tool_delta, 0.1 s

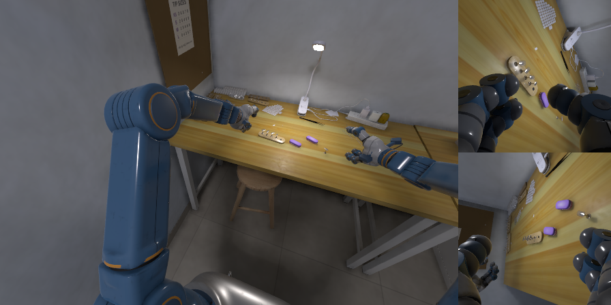R 456 457 508, -28 32 90, 38 90 -20, 84, tips 0 -54 116, 15 53 117, -15 53 117. L 87 457 663, 53 57 63, 59 -78 21, 25, tips 0 24 115, 15 -24 117, -15 -24 117. Camera 619, 0 71 71, 100 0 0

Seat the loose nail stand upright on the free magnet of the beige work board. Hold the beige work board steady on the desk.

R505513523503502516501t500500500i500501500m500501500 L493501528502507479501t500502501i500500501m500500501
